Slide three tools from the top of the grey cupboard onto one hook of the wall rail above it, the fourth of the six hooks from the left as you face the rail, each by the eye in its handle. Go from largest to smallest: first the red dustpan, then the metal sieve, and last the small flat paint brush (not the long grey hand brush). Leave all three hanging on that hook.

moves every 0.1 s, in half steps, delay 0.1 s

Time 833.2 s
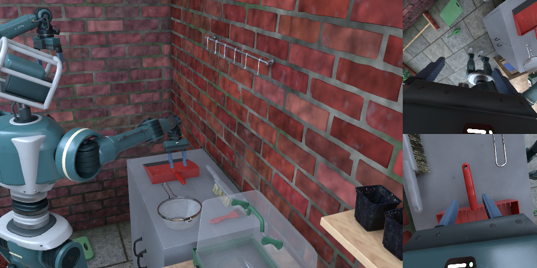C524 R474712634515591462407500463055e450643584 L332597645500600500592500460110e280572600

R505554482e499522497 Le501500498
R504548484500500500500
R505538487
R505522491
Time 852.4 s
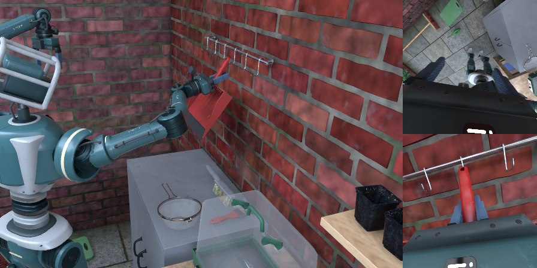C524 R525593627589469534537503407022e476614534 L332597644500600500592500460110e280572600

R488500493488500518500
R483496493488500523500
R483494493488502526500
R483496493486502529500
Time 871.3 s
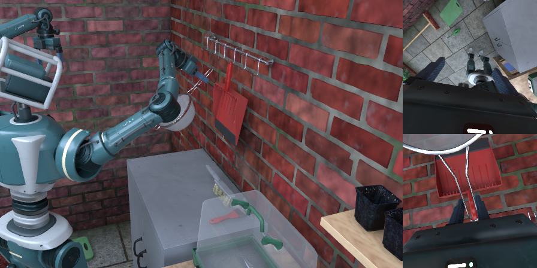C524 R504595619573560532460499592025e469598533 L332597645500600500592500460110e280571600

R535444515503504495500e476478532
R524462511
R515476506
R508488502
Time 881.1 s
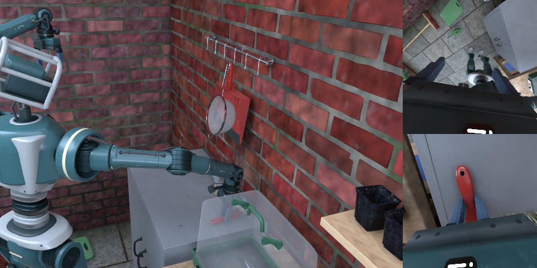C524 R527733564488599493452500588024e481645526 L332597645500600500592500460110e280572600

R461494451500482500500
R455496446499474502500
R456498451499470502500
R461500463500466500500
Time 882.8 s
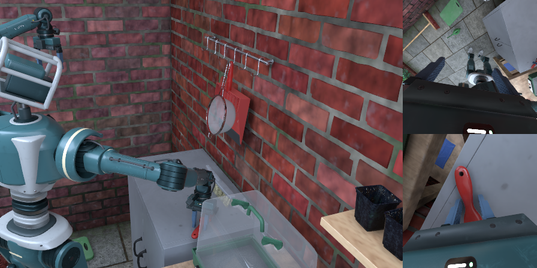C524 R501733549495599486407500537038e477642496 L332597645500600500592500460110e280572600

R500496500476500510500
R502496501471500511500
R500496500469500511500
R500496500468500512500
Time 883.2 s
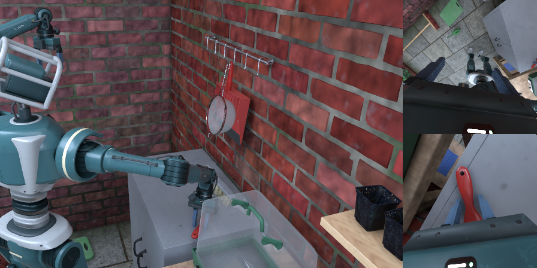C524 R501732549489596473407500537038e480642505 L332597645500600500592500460110e280572600

R501496498468500512500
R500498500468500512500
R500498500469500511500
R500498500472500510500
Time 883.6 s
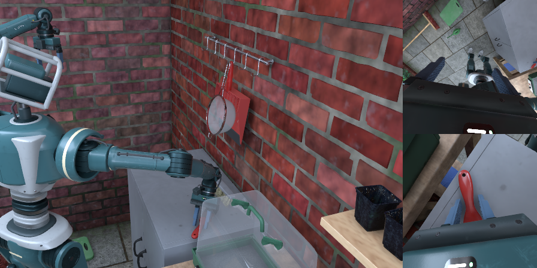C524 R501731549480585451407500537038e482644520 L332597645500600500592500460110e280572600

R500500500476500510500
R500502500485500506500
hold
hold
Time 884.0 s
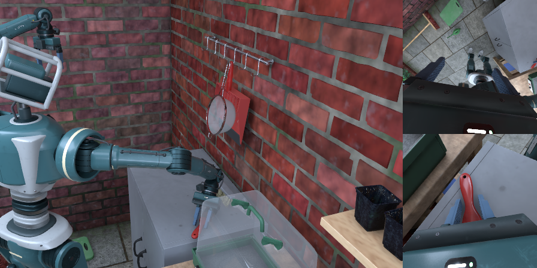C524 R501731549475574438407500537038e481648531 L332597645500600500592500460110e280572600

R500500500501500498462
R500500500
R500500500500500500500
hold
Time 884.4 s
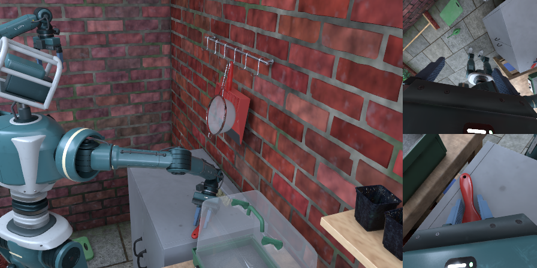C524 R501731549475574437407500537029e481648531 L332597645500600500592500460110e280572600

hold
hold
hold
hold
R499482502505500498500
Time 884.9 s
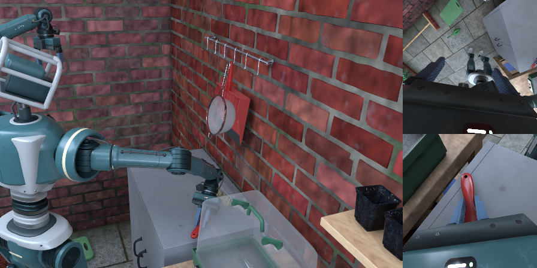C524 R501731549475574437407500537023e481648531 L332597645500600500592500460110e280572600

R500464504511500497500
R501444507517498493500e508462447
R498428512521492491500e506458435
R494416519524486493500e498466428
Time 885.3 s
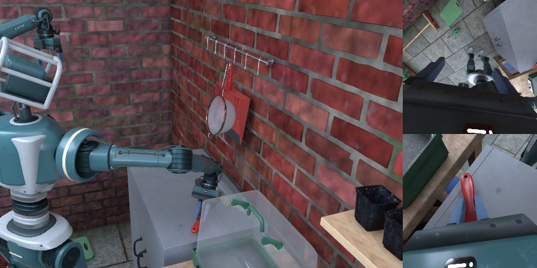C524 R501722550479581445407500535023e482643524 L332597645500600500592500460110e280572600

R494410524523480495500e496478436
R496410525515470497500e494478460
R493412526505464498500e498480487
R493418526500462500500
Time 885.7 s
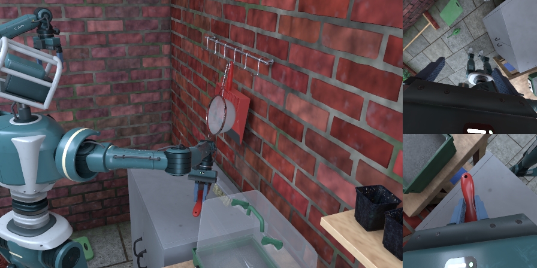C524 R500703555492589454402500517023e481637511 L332597644500600500592500460110e280571600

R493426526497462501500
R493430526497462501500
R493432526497462501500
R494432528496462500500e498468520
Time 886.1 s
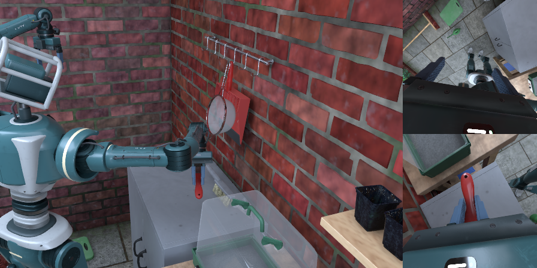C524 R498687560506588453401500489023e481633512 L332597645500600500592500460110e280572600

R493432530496462500500e496452525
R493432530494462499500e492444523
R493434530495462497500e489442524
R494434531495464497500e488444523
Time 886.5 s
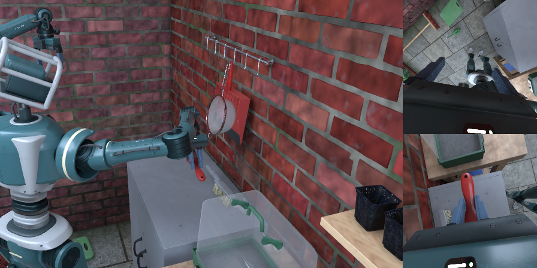C524 R496672567520586453408500460023e480624517 L332597645500600500592500460110e280572600

R494434531493464496500e485448524
R493434533493462496500e483450523
R494434536493462496500e482454520
R494434536496462495500e483460518
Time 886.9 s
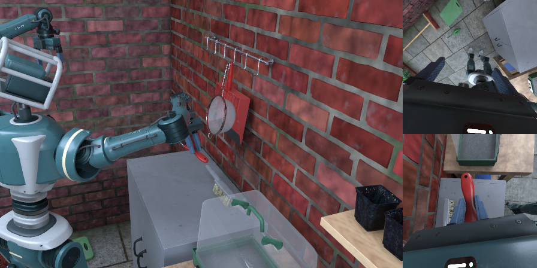C524 R495657574535583457423500436023e477612522 L332597645500600500592500460110e280572600

R494434536496462495500e483464514
R495434538497462494500
R495434538497464494500
R497436539497464494500
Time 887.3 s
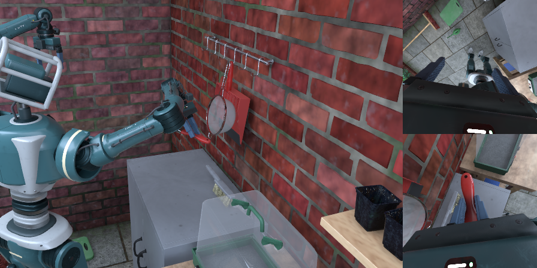C524 R494643582550580466444500417023e473604525 L332597645500600500592500460110e280572600

R497436539497462494500
R497434539498462492500
R497434539498462492500e482470504
R499434540499462493500e481472501
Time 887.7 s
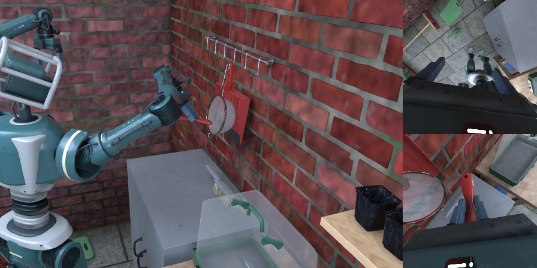C524 R493629590562576480469500405023e470599527 L332597645500600500592500460110e280572600

R499434540499462493500e484478500
R500434541499462493500e486482501
R502434542499462493500e487482502
R502432542500462491500e488484500
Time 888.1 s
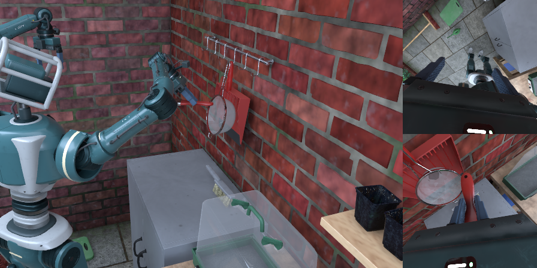C524 R493614599569573499498500400023e466594528 L332597645500600500592500460110e280572600

R504428543502462492500e487484502
R509420546502464492500e485482507
R514410549503466490500e481480517
R519408549503474490500e475478530
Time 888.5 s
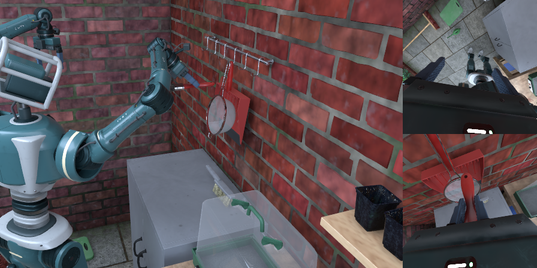C524 R495598609571568519525500403023e463590529 L332597644500600500592500460110e280571600

R523412542504482493500e470476538
R526426532502490496500
R526442523502494496500
R520460513
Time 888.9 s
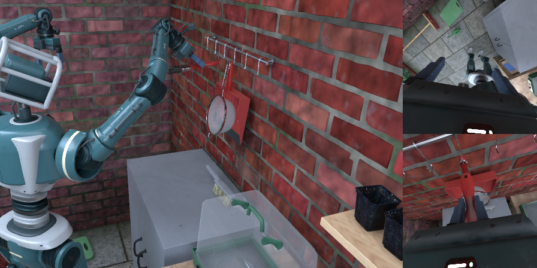C524 R500580617570565528536501407023e457585537 L332597645500600500592500460110e280571600

R515474506
R508488502
hold
hold
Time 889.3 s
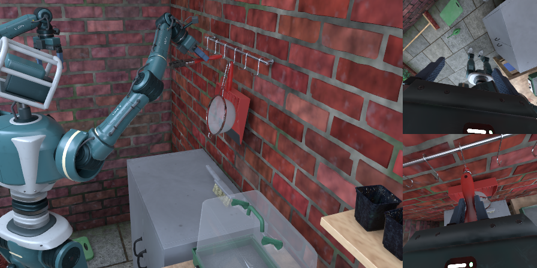C524 R502575618571564529537501407023e454584542 L332597645500600500592500460110e280571600

hold
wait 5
R504496500499496502500
R509494500499492502500
R513492500498488504500
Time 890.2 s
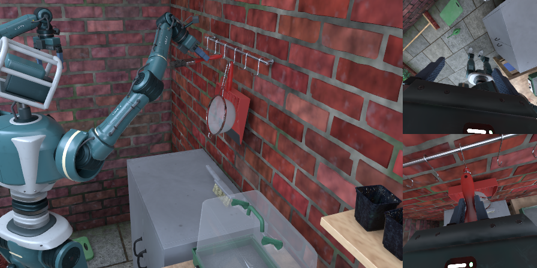C524 R503575618570565530539501408023e454584542 L332597645500600500592500460110e280571600

R519492499498486504500
R522494501498484504500
R524496502496484503500
R525500504497490501500
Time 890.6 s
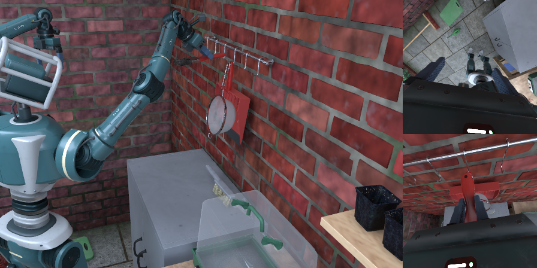C524 R507573618565567536549500413023e455584543 L332597645500600500592500460110e280571600

R524502506500496500500
R519506506500498500500
R513510505
R508510502
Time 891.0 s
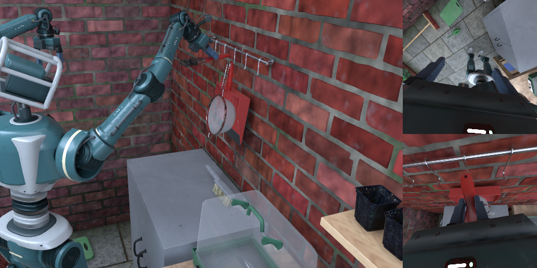C524 R512574620563568538552500415023e455586546 L332597645500600500592500460110e280571600

R504510500
R502510501
R500510500
R500510500
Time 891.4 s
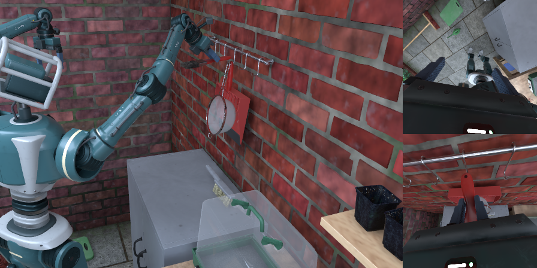C524 R513577620563568538552500415023e456587545 L332597645500600500592500460110e280571600

R500510500
R500510500
R500508500
R500504500
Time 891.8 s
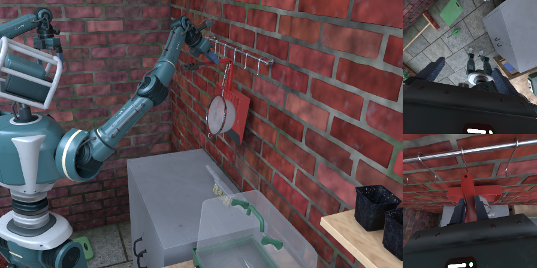C524 R513579620563568538552500415023e458588543 L332597645500600500592500460110e280571600

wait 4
R500502500
R500506500502498501500
R500508500
R500508500501500498500
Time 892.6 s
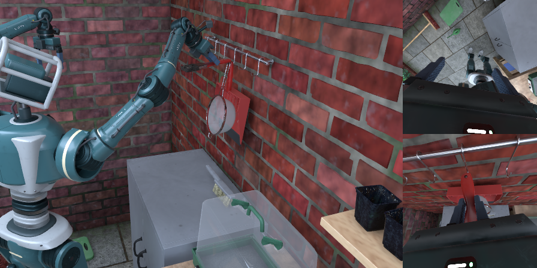C524 R513580620563568539552500415022e459588542 L332597645500600500592500460110e280571600

R502508501503502495500e505500482
R502508501505502491500
R500506500506500489500
R500506500506500489500
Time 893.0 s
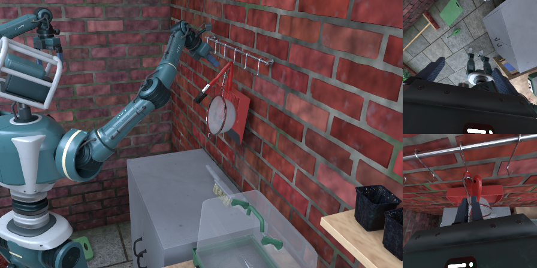C524 R513582620565564540552500414004e460589539 L332597645500600500592500460110e280572600

hold
hold
hold
hold
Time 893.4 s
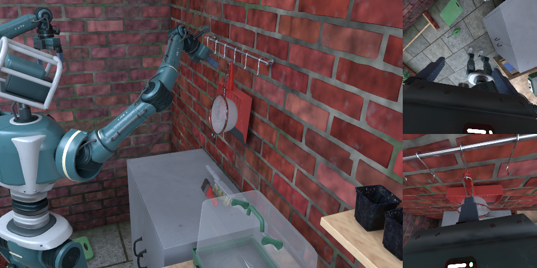C524 R513582620568560541552500414000e462590536 L332597645500600500592500460110e280572600

hold
hold
hold
hold
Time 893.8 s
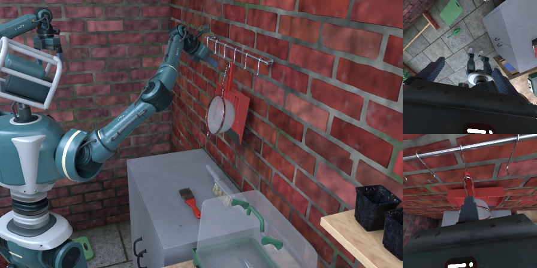C524 R513582620568560541552500414000e462590536 L332597645500600500592500460110e280572600

hold
R496524495500502500540
R490550490500506500540
R486572483500514500540
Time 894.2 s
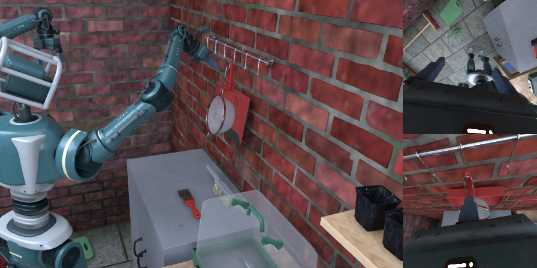C524 R513584620569560541551500414003e463591535 L332597645500600500592500460110e280572600

R483586481499522502540
R479592480499530502500
R478592479499536502500
R478592479499540502500
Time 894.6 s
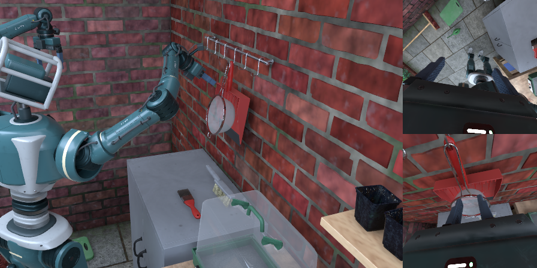C524 R509602616574561530537500407039e468596530 L332597644500600500592500460110e280572600

R478590479499540502500
R475590479499538502500
R475590479501538503500
R475590479500540504500
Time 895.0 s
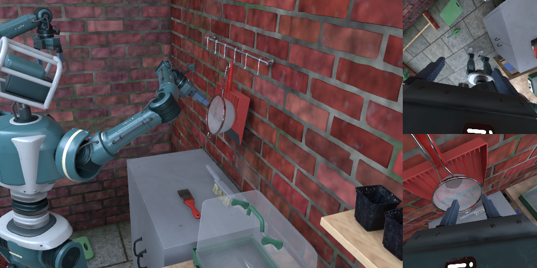C524 R504622611579561507509500400052e469599534 L332597645500600500592500460110e280572600

R473590478500540504500
R472590480501538503500e497514539
R473590478499538502500e494514540
R473590478499540502500e498524542
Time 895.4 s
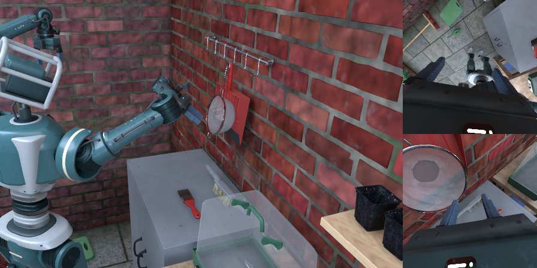C524 R498641607576563485480500402052e470603542 L332597645500600500592500460110e280572600

R473592478501540503500e500530541
R472592480502538501500
R473590478502538501500
R472590480503538504500
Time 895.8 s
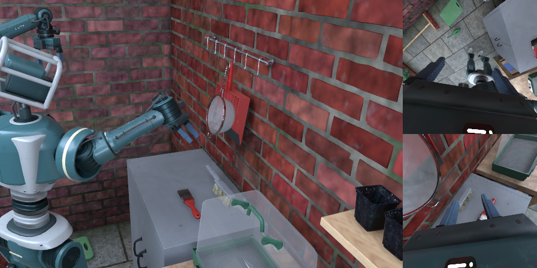C524 R492661602568564463452500412052e469609551 L332597645500600500592500460110e280571600

R473590478503538504500
R476590478502538501500e498542529
R476592478502538501500
R478592479502538501500
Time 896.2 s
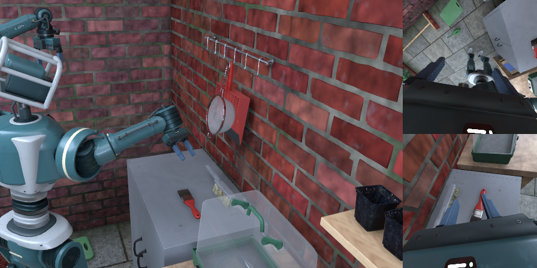C524 R487681598554565446429500429052e470619558 L332597645500600500592500460110e280571600

R478592477502538501500
R481592476502538501500
R486592476504536502500
R490584476502526501500
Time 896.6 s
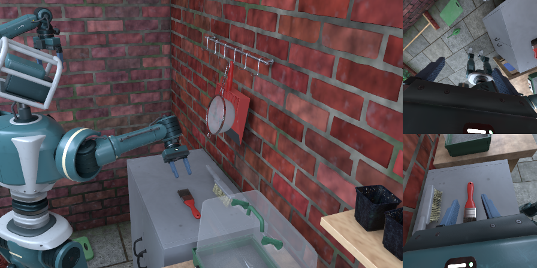C524 R482701593536566434412500453052e470631562 L332597645500600500592500460110e280572600

R496572477502516501500
R500552484
R503532490
R503516495500500500500
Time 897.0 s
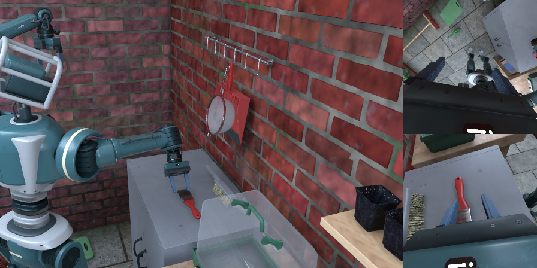C524 R481717588526567430406500466052e470641563 L332597645500600500592500460110e280572600

R501504498
hold
hold
hold
R500500500
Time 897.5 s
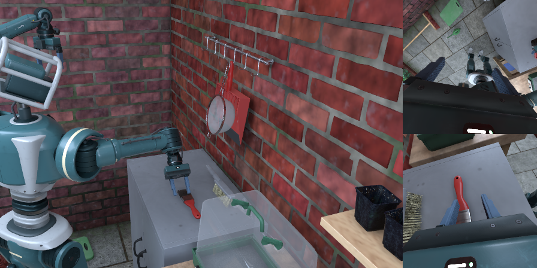C524 R481719588526567430406500466052e470642563 L332597645500600500592500460110e280572600

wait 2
R514502508
R529506514
R539516508
R542528493500498500500
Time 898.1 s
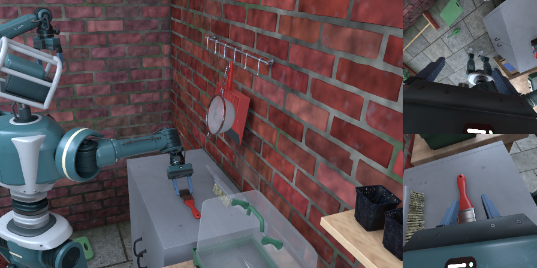C524 R485720589525567430406500466052e469643564 L332597645500600500592500460110e280572600

R536538476
R526542464
R518538462
R514530466e509504484
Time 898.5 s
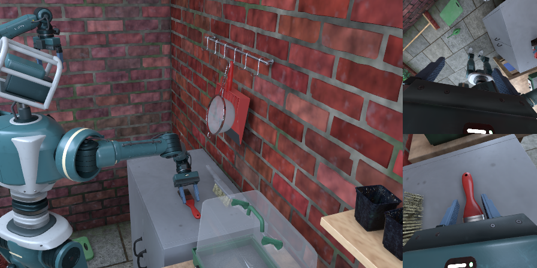C524 R492728584526567430406500465052e470648562 L332597645500600500592500460110e280572600

R509524475
R506516485
R503510490
R503510490500500500460
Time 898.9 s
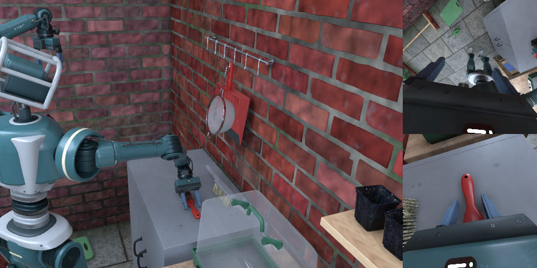C524 R493731580526567431406500465051e471649560 L332597645500600500592500460110e280572600

R503510490500500500460
R503510490499500502460
R505510491499500502460
R502510492499500502465
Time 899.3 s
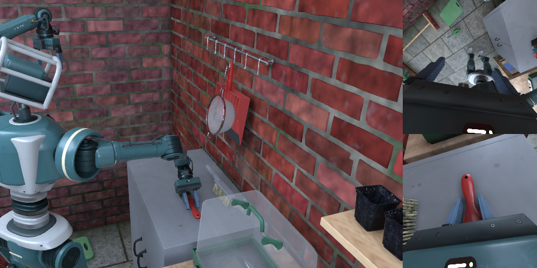C524 R494731580526567431406500465031e471649559 L332597645500600500592500460110e280572600

hold
R498510495
hold
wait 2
R499492497
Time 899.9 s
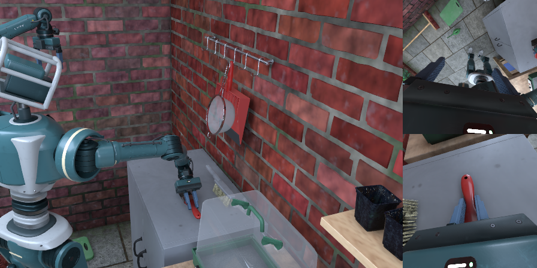C524 R494731579526567431406500465023e471649559 L332597644500600500592500460110e280572600

R499474497
R500446500500500500500
R498426504501496498500
R496412507500492500500
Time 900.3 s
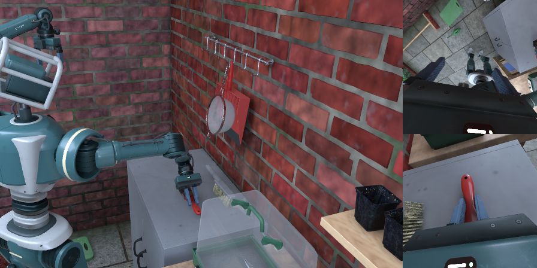C524 R494723579527567431407500464023e473645556 L332597645500600500592500460110e280572600

R494402511498486499500e508440481
R497396514498478499500e505438482
R496394516498472499500e504440477
R496396516498468499500
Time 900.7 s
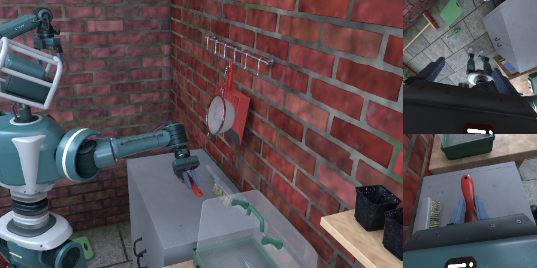C524 R493702582536567435412500452023e475633551 L332597645500600500592500460110e280572600

R497400519496464498500
R497404521496464498500
R496404523496464498500
R496404523496464498500e492450482
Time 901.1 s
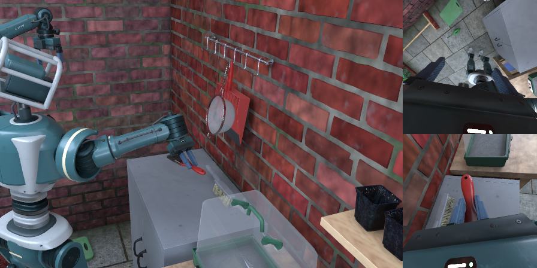C524 R492680586553565446428501430023e476622546 L332597645500600500592500460110e280572600

R496404525497464496500e490450481
R495404527497464496500e490456481
R495406527499464497500e489458478
R498404529499464497500e487458477
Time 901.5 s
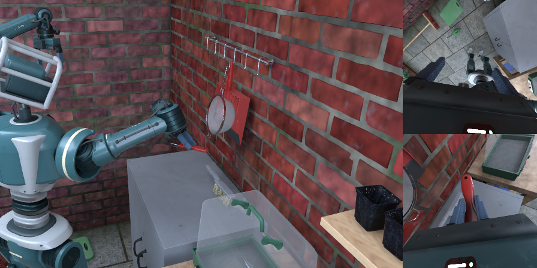C524 R491659591567563462450500413023e474612542 L332597645500600500592500460110e280572600

R498404529499464497500e487462477
R497404530499464497500e487466477
R499406531499464497500e489468478
R501406532500464496500e488470480
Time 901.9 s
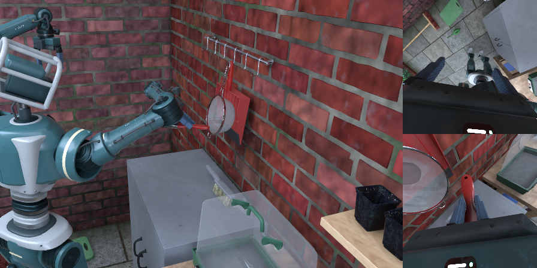C524 R491638597577562481476501403023e471603536 L332597645500600500592500460110e280572600

R501404532500464496500e486472479
R502404533500464496500e488476480
R505404532500462496500e490478481
R509404534502462496500e489480483
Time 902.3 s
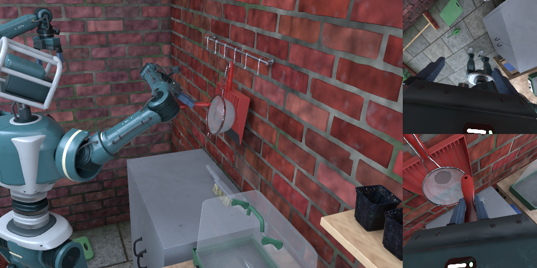C524 R491618604581559503503501400023e468597532 L332597645500600500592500460110e280572600

R511404534502464496500
R516402534502468496500
R520400534500474496500
R524404531499480497500
